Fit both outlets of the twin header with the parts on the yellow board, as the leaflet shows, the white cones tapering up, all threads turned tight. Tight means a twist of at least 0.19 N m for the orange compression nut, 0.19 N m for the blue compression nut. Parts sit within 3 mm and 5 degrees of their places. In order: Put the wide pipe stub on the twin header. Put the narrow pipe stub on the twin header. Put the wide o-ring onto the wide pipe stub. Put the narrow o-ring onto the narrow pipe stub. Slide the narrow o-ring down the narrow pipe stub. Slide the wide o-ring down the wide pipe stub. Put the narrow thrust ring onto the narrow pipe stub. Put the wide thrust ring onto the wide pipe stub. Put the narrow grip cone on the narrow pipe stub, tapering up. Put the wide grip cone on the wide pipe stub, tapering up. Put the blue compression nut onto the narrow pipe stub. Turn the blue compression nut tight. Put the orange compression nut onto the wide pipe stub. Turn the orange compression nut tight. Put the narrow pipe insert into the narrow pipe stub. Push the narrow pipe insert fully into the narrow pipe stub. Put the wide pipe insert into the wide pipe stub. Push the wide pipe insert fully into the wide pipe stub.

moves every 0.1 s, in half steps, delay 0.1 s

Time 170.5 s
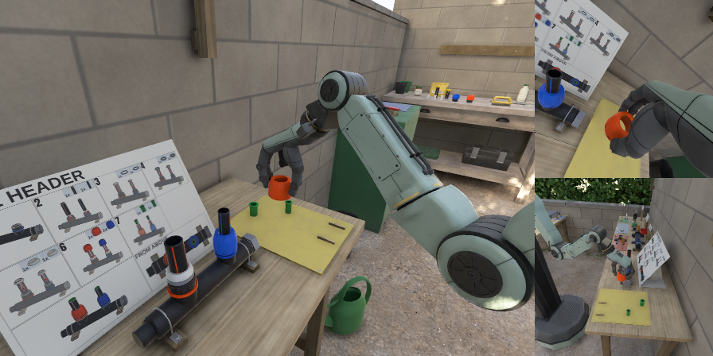C526 R508578397500600501424500565052t520518648i531589650m508589650r487552567e574565318

R451470447498460501500
R452472446498462501500
R451474444497462500500
R447476442499462498500
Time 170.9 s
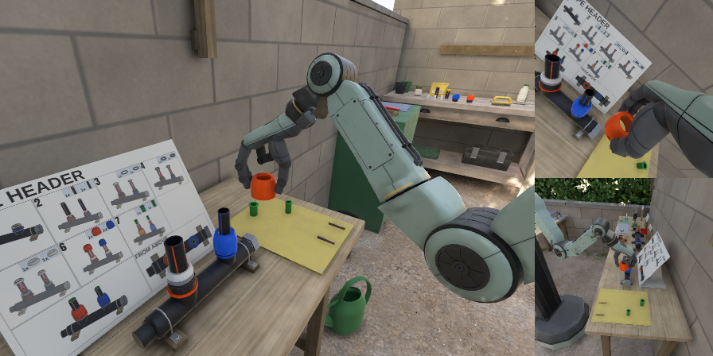C526 R497572385500600500408500540052t520518648i531589650m508589650r487552567e570563320

R444476442500462500500
R444480437498462501500
R440482432498462501500
R435484429498464501500
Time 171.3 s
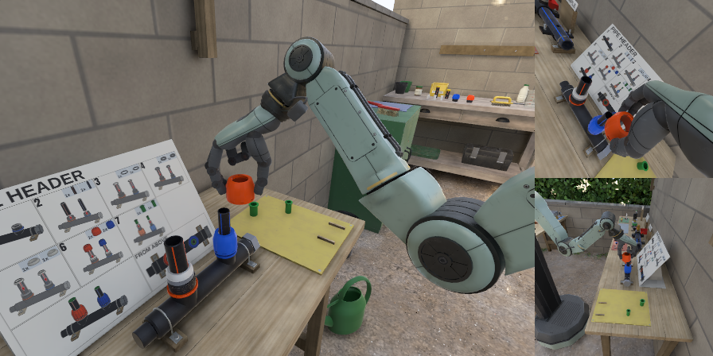C526 R485567372500600501401500512052t520518648i531589650m508589650r487552567e563560320

R434488427498468501500
R439492431498472501500
R452494446500480500500
R467496462498488501500
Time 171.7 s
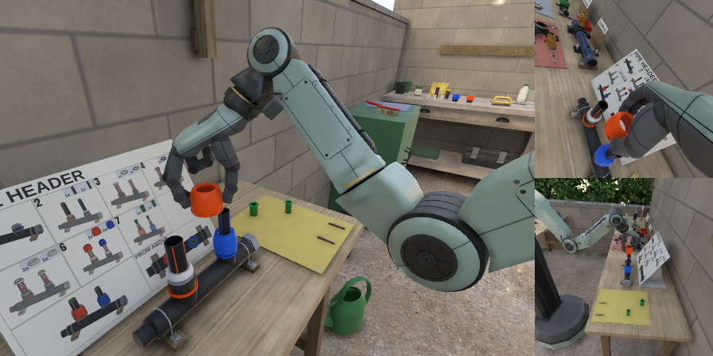C526 R471565357500600500401500488052t520518648i531589650m508589650r487552567e554557318

R484498482498494501500
hold
R501500502
hold
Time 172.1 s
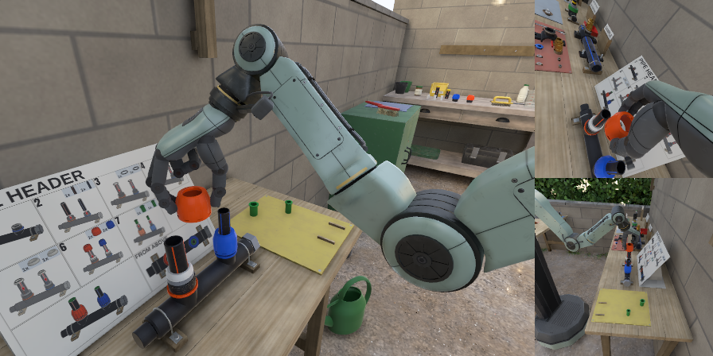C526 R468565353500600500401500484052t520518648i531589650m508589650r487552567e552556317

R499502498
R492504489
R482508476
R471514464
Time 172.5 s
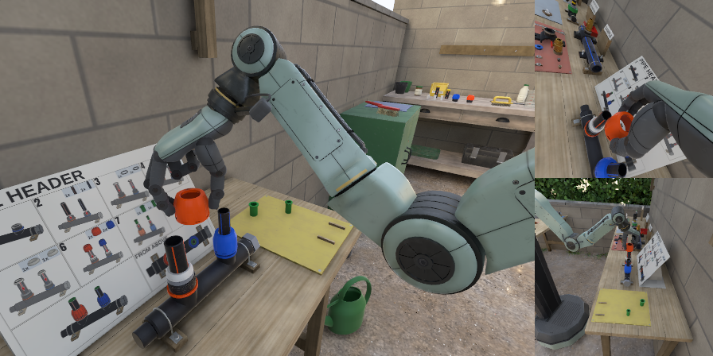C526 R467565352500600500401500484052t520518648i531589650m508589650r487552567e551556317

R467518459
R476524468
R487528482
R495526494
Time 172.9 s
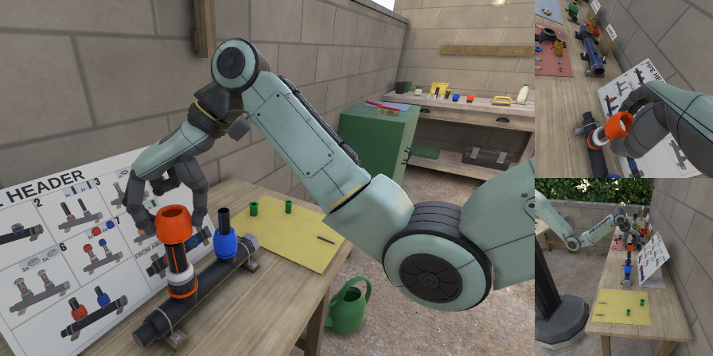C526 R461570344500600500401500484052t520518648i531589650m508589650r487552567e550557312

R500522500
R501520502500496500500
R500516500500490500500
R500516500500486500500
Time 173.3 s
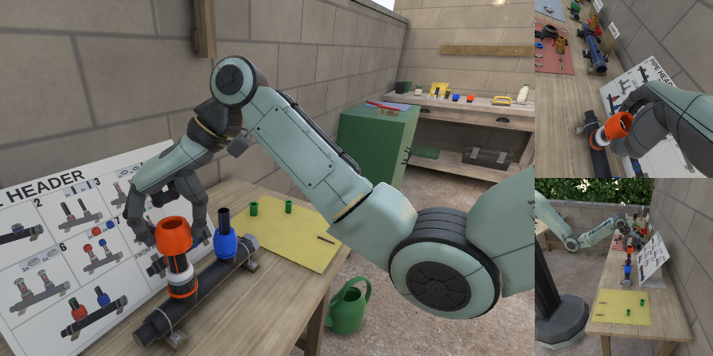C526 R461575344500600500402500482052t520518648i531589650m508589650r487552567e551559311

R500518500500482500500
R500518500498480501500
R500520500498480501500
R500520500500482500500
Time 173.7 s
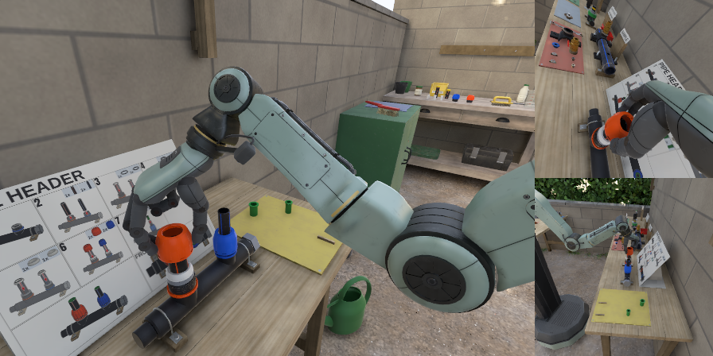C526 R461579344500600500405500469052t520518648i531589650m508589650r487552567e551558312

R502518499500482500500
R502516499500482500500
R501516502500484500500
R501516502500484500500
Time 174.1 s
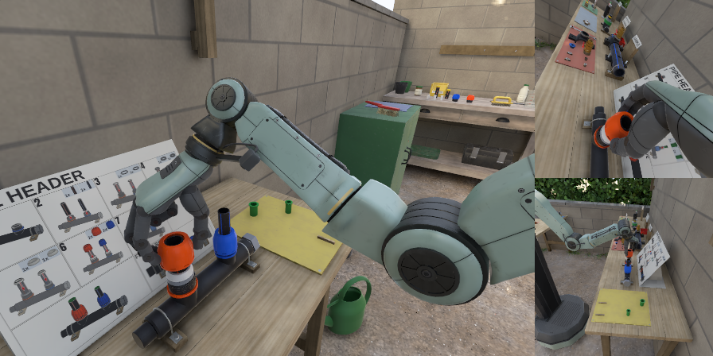C526 R461583344500600500410500456052t520518648i531589650m508589650r487552567e550557314

R503518500500482500500
R503520498500482500500
R503518498500482500500
R502518499500482500500
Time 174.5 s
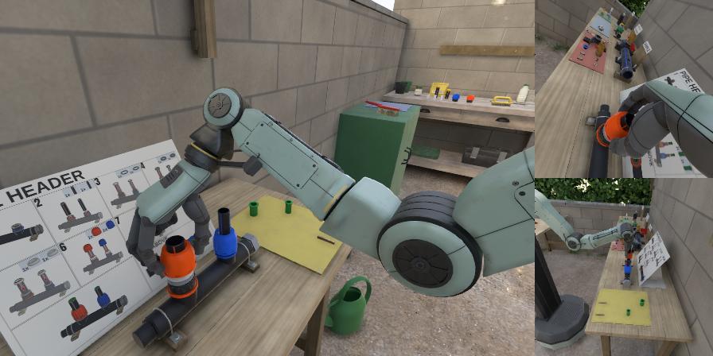C526 R461587344500600500417500444052t520518648i531589650m508589650r487552567e549555315

R502516499500482500500
R502518499500482500500t501514499
R500518500500482500500
R500516500500484500500
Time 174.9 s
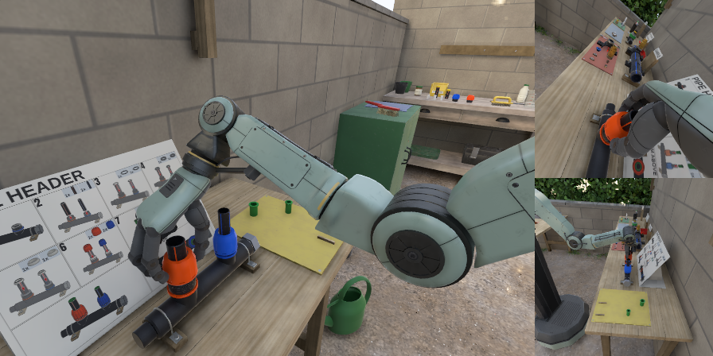C526 R462591343500600500426500433052t520518648i531589650m508589650r487552567e548553317

R500512500500488500500
R500512500500492500500
R500510500
hold
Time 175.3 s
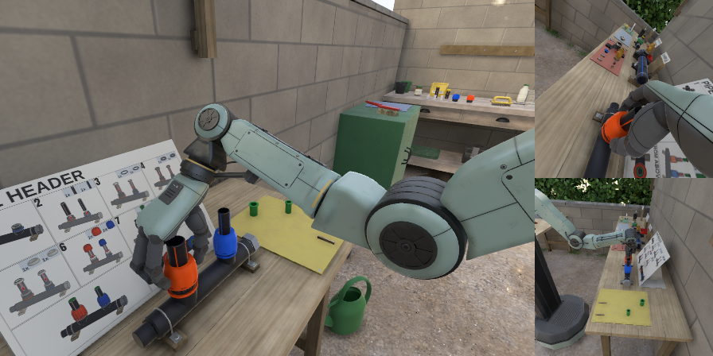C526 R462594343500600500432500427052t520518649i531589650m508589650r487552567e546552318

hold
R501504502500504500500
R501504502500508500500
R501504502500516500500
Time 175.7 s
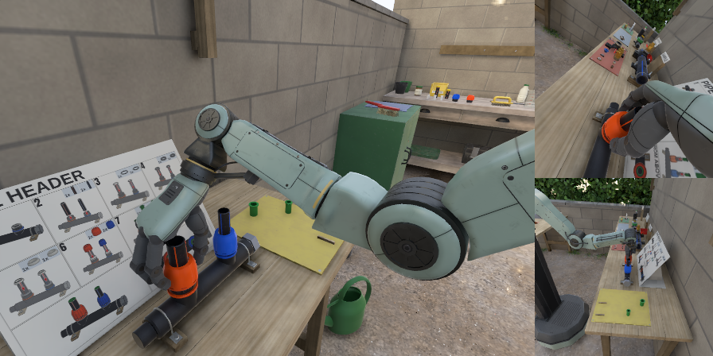C526 R462594343500600500430500428052t520518649i531590650m509589650r487552567e546552318

R501504502500528500500
R501504502500544500500
R501504502500558500500
R501504502500570500500
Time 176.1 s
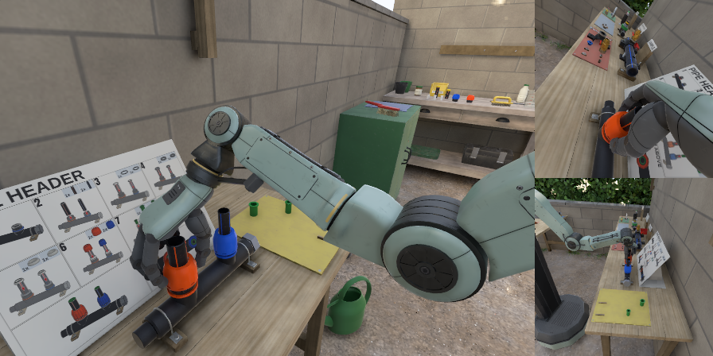C526 R462594344500600500415500448052t520519649i531590650m509590650r487552567e550556314

R501504502500576500500
R501504502500576500500
R501504502500574500500
R501504502501574502500
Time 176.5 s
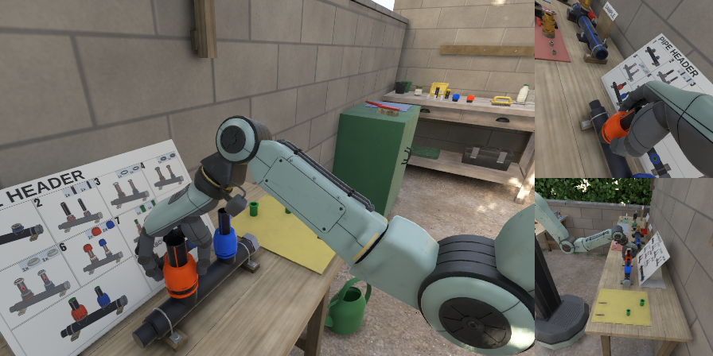C526 R462594344500600499400500500052t520518649i531590650m509590650r487552567e558564305

R501504502501572502500
R503502500500570500500
R500502500502570499500
R500504500502572499500
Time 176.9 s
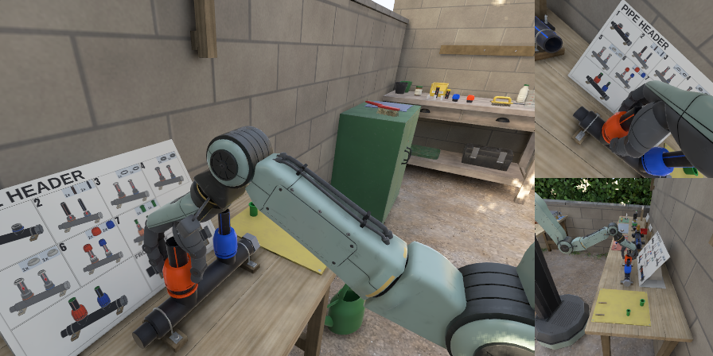C526 R462594344500600499414500551052t520518649i531590650m509590650r487552567e562568297

R503502500501574502500
R503502500500574500500
R500502500502576499500
R500502500502576499500
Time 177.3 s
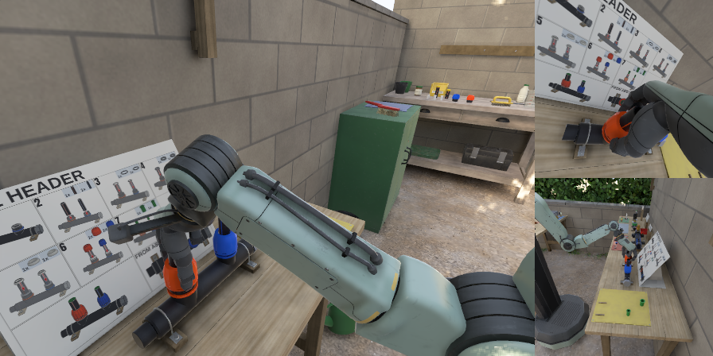C526 R462594344499600499454501589052t520518649i531589650m509589650r487552567e557567293

R500502500502576499500
R500502500502562499500
R500502500502532499500
hold
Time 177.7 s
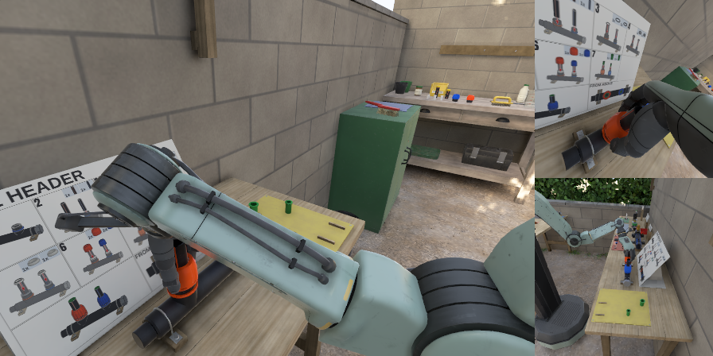C526 R462594344500600500502500600052t519518649i531589650m509590650r487552567e547561291

hold
R500502500500496500500t502511499i499496500m499494499
R500502500500490500500t500504500i500498500m500498500
R500502500500482500500t499500500i501500500m501500500
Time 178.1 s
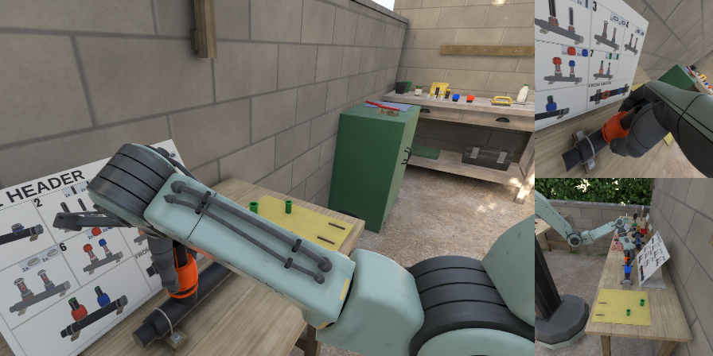C526 R462594344500600500501500600052t520518649i531590650m508590650r487552567e546561291

R500502500500472500500t499499500i500500499m501501500
R500502500500456500500i500501500
R500502500500442500500t500499500m500501500
R500500500500432500500t500497500i500503500m500503500
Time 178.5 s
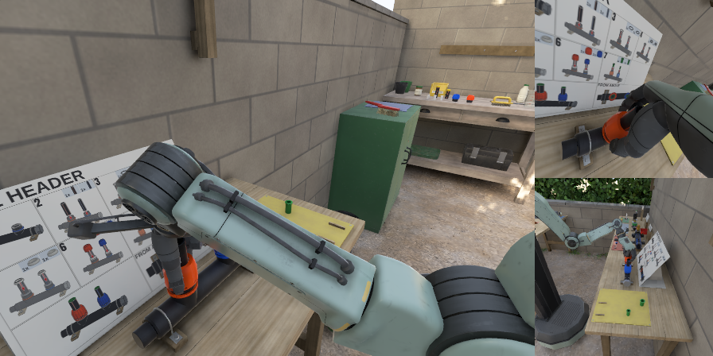C526 R462595344500600500475500597056t520517649i531591650m509591650r487552567e551564291

R500498500498428501500m499504500
R500498500498426501500
R498500501500428503500t500501500i500502500r500498505
R498500501500430503500m500501500r500497508
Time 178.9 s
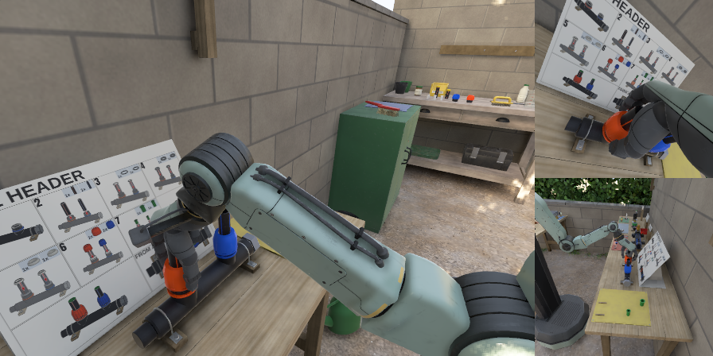C526 R462595344501600500428501570061t520514649i531594649m508595650r487552567e559568294

R500500500498430501500t500502500r500497509
R500498500498428501500r500499507
R501500502498428501500
R501500502500428500500r500500503
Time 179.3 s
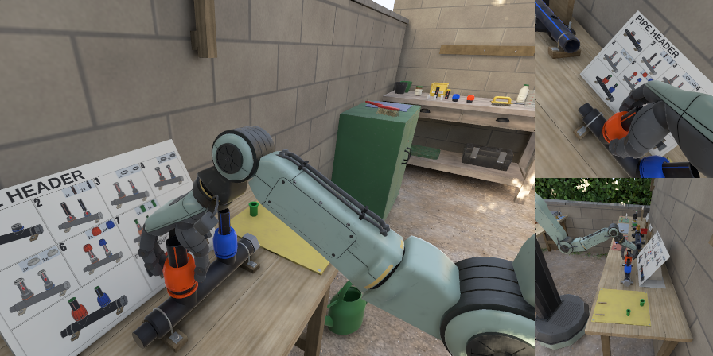C526 R462595344500600500403500523060t520516649i531595650m508596650r487549577e562567299

R498498501500428500500
R500498500498426501500
R500500500497424500500
R500500500497422500500
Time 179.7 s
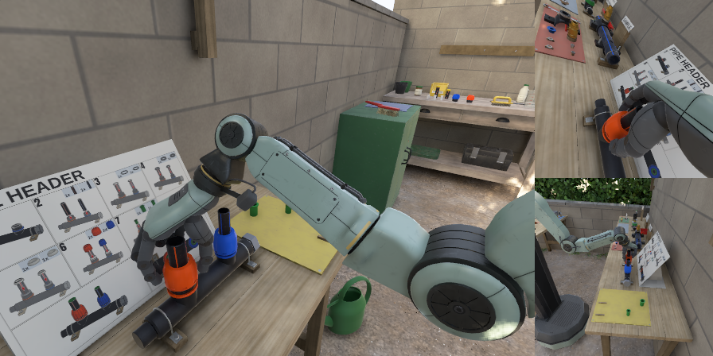C526 R462595344500600501405500468060t520516649i531595650m508596650r487549580e557563308

R500498500499422498500
R500498500499422498500
R500498500499424498500
R500498500499430498500
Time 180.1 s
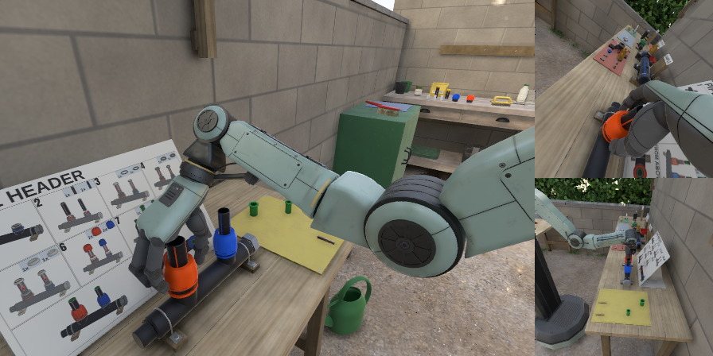C526 R462595344500600500440500420060t520516649i531595650m508596650r487549580e546551318

R500498500500436500500
R500498500500440500500
R502498499500450500500
R500496497500474500500
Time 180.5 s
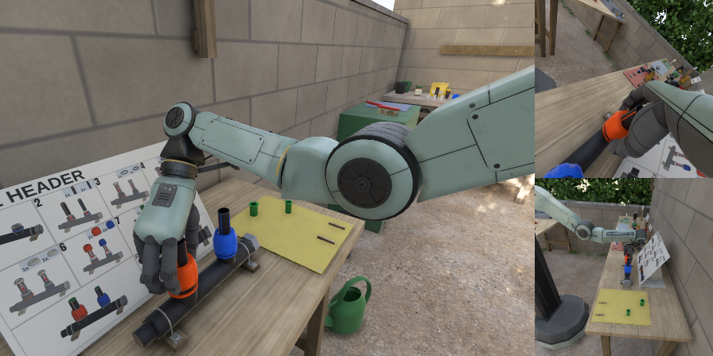C526 R462595344500600500483500401060t520516649i531595650m508596650r487549580e533536325

R500498500
hold
hold
R500500500500504500500t500503500i499498501m500497500
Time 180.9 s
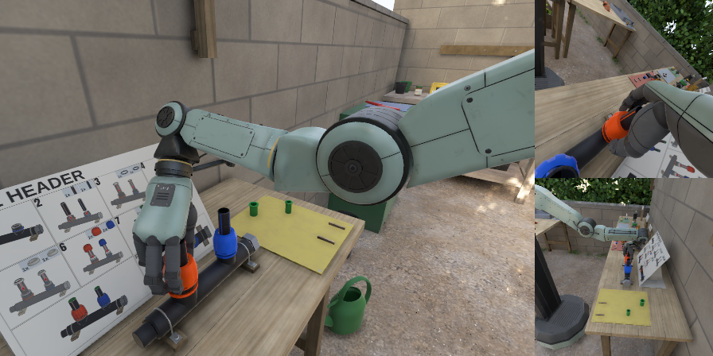C526 R462595343500600500490500401060t520516649i531595650m508596650r487549580e530532326

R500500500500510500500t500505500i499495501m500495500
R500500500500518500500m500495500
R500500500500526500500t500500499i500494500m500495500
R500500500500542500500t500499500i500499500m500499500
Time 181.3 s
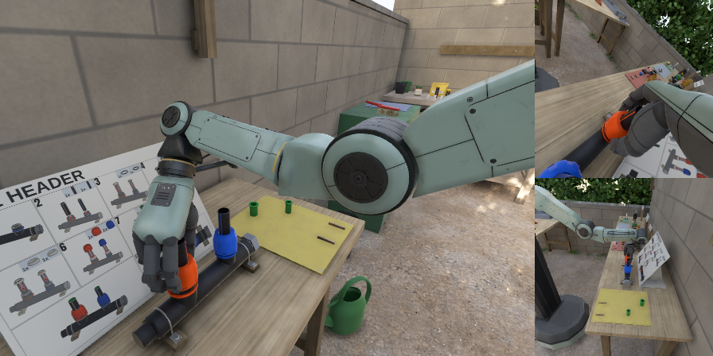C526 R462595344500600500480500402054t519518649i531592651m508591650r487549580e532535325

R500502500500558500500t501505499i500496499m500498499r500500499
R501502502500568500500t501511499i499495499m500497499r500500497
R501500502500572500500t501515498i499493498m500494498r500500496
R500500500500574500500i499493499
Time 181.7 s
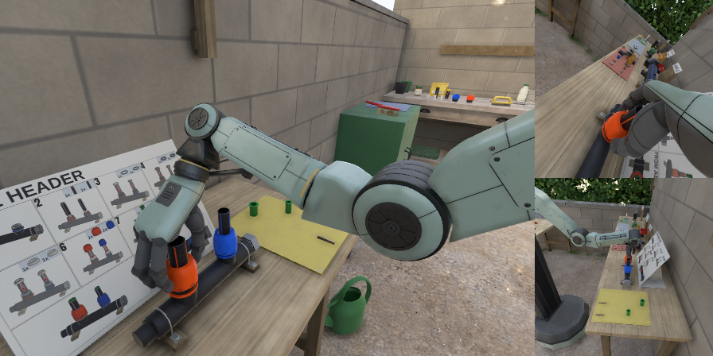C526 R462595344501600500439500421053t519519648i531591650m508591650r487549578e542547321

R500500500501578502500i499492499m500493499r500500497
R500500500501578502500t502513499r500500497
R500500500498578501500r500500497
R500500500500576500500r500501497
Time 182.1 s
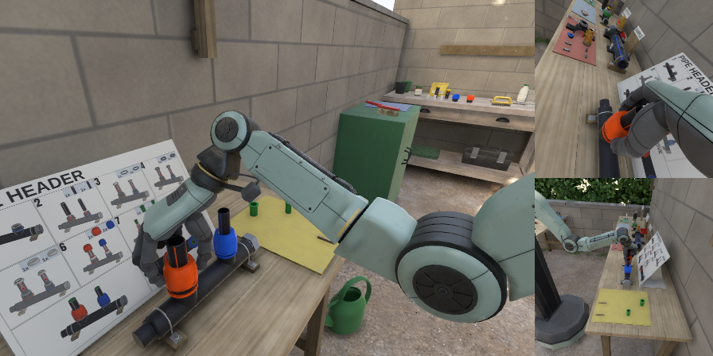C526 R462595344500600500405500467052t519519649i531590650m508590650r487549574e554560311

R500500500500574500500t502514498r500501497
R500500500501574502500
R500500500503572500500r500501497
R500500500502570499500
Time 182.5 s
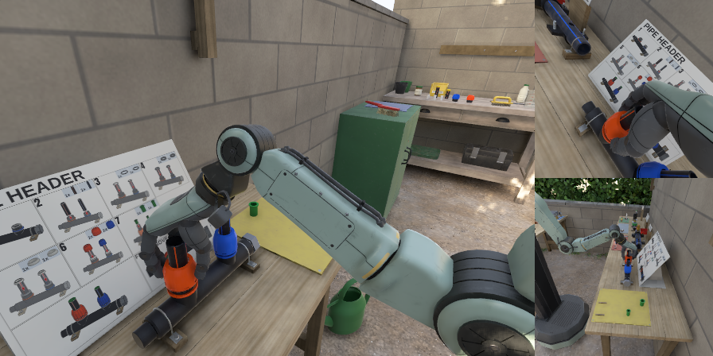C526 R462595344500600499403500524052t519519649i531590650m508590650r487550570e561567301

R500500500500570500500
R500500500500570500500r500501498
R500500500502572499500
R500500500502572499500
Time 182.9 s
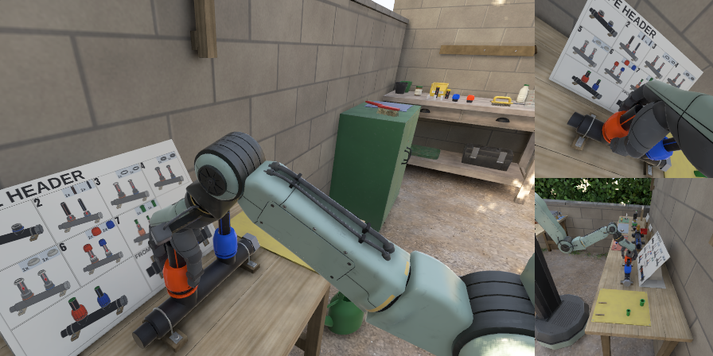C526 R462595344499600499429500570052t519519649i531590650m508590650r487551568e562568295

R500500500500572497500
R498500501500574497500
R498500501502576499500
R500500500502572499500
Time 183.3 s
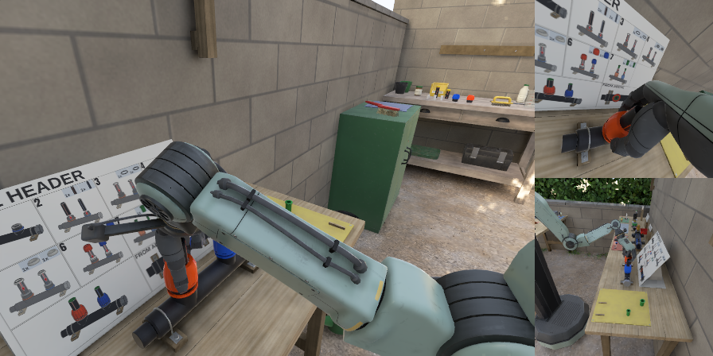C526 R462595344499600500477500597052t519519649i531590650m508589650r487551567e554565292

R500498500500542497500
R498498501499514498500
hold
hold
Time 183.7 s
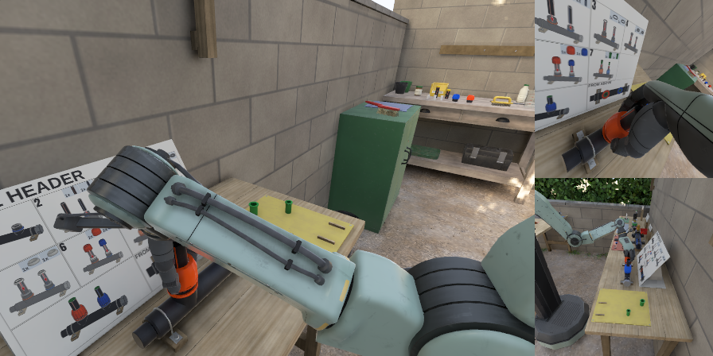C526 R462595344499600500503500600052t518519648i531590650m508590650r487551567e546561291

R500500500500496497500t502510499i500495499m500496499
R498500501502490499500t500503500i500499500m500499500
R498498501500482500500t499500500i500501500m500501500
R500498500498474501500t499499500
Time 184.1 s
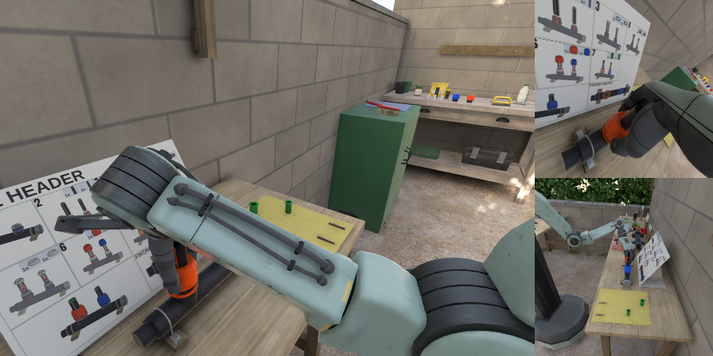C526 R462595344500600501498499600053t519518649i531590650m508590650r487551567e546561291

R500502500500458500500i500501500m500501500
R500502500500442500500t500499500i500501500m500501500
R502502499500432500500t500497500i500504500m500504500
R502500499500428500500t500496500m500504500
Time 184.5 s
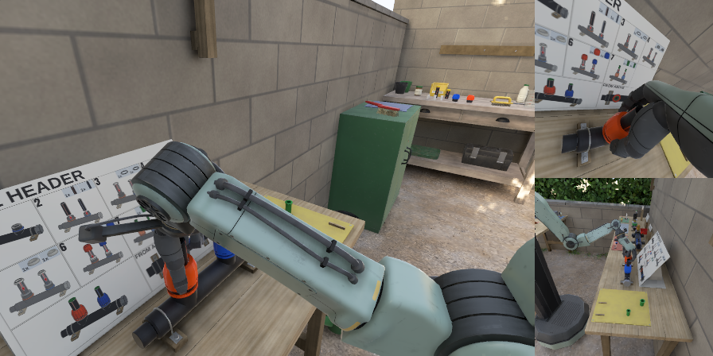C526 R462595344500600500463500593057t519516649i531592650m508591650r487551567e553565292

R501500502498428501500t500498500i500504500m500504500r500499502
R500500500498428501500t500501500r500498506
R500502500498428501500t501503500
R500502500498428501500r500499507
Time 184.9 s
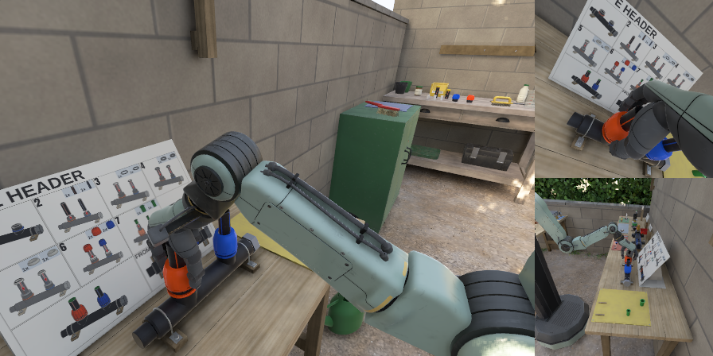C526 R462595344500600500420500560063t519514649i531596650m508596650r487550571e561568294

R500500500498428501500r500499507
R500500500500430500500r500499506
R500500500500430500500
R500500500497428500500
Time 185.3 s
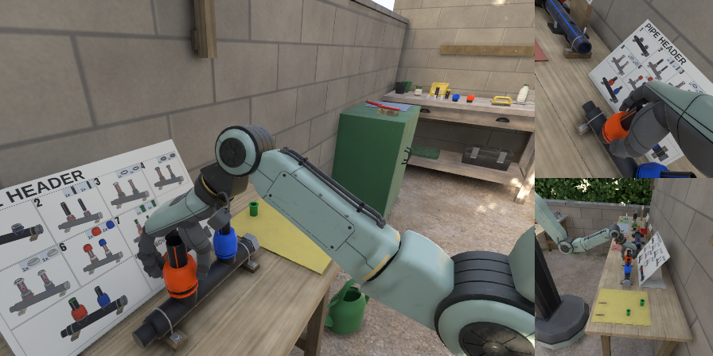C526 R462595344500600501401500510061t519516649i531596650m508596650r487548579e561567301

R500500500497424500500
R500500500497422500500
R500500500499422498500
R500500500499422498500
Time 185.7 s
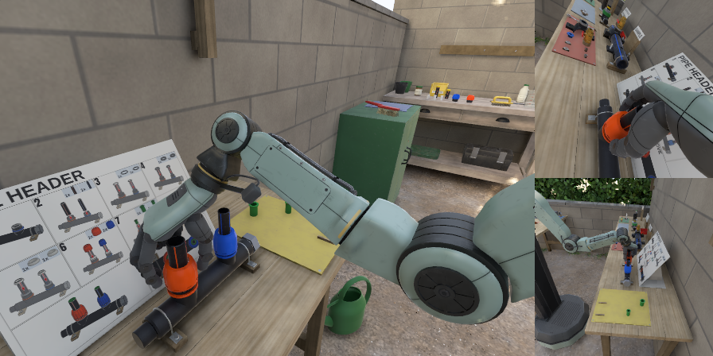C526 R462595344500600501411500454061t519516649i531596650m508596650r487548579e554560311

R502500499497422500500
R502498499497426500500
R502498499499430498500
R502498499500434500500
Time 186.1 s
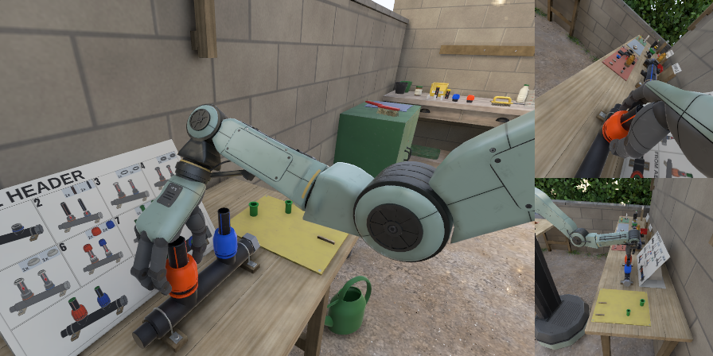C526 R462595344500600500451500413061t519516649i531596650m508596650r487548579e542548320

R500498500500440500500
R500498500502452499500
R499498498502474499500
hold
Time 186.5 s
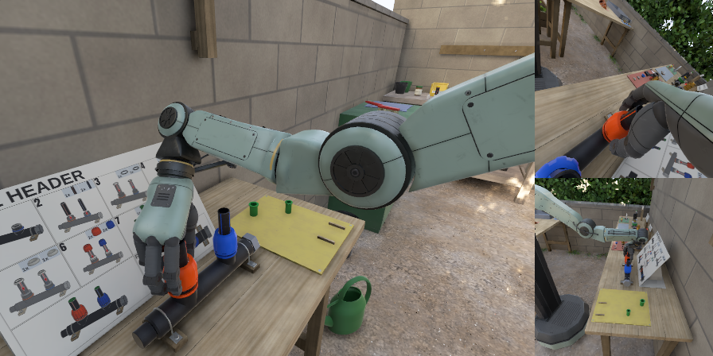C526 R462595343500600500489500401061t519516649i531596650m508596650r487548579e531533325

hold
hold
R501500502500504500500t500503500i500497500m500496500
R500500500500510500500t500505500i500495500m500494500
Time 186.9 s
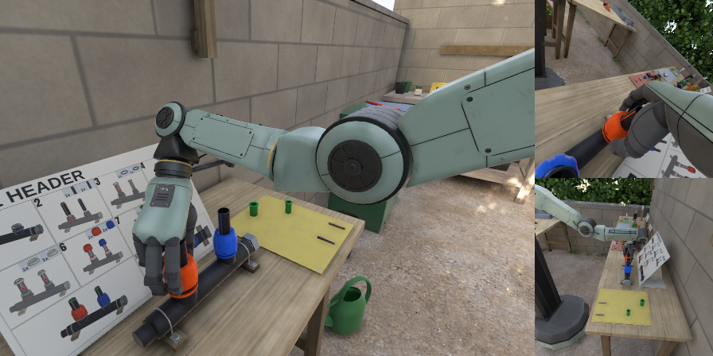C526 R462595343500600500490500401061t519516649i531596650m508596650r487548579e530532325

R500500500500518500500i500495500
R500500500500526500500t500499500i500494500m500494500
R500500500500542500500t501499500i500494500m500499500
R500502500500558500500t501504500i499497500m500497499
